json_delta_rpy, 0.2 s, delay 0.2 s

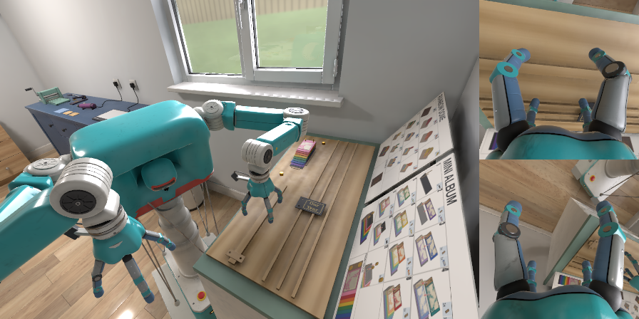R 456 -163 208, -1 -1 -100, 0 100 -1, 126, tips 0 -73 123, 72 0 123, 0 72 123, -72 0 123. L 393 216 59, -2 1 -100, -95 31 2, 110, tips 0 62 123, 61 0 124, 0 -62 123, -62 0 123. Base. Camera 814 -109 611, -70 44 -56, 60 79 -13

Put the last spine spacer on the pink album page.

{"left": {"position": {"x": 17.1, "y": -44.8, "z": -3.0}, "rotation": {"roll": -0.1, "pitch": -0.2, "yaw": 10.3}, "grip": 0.88}}
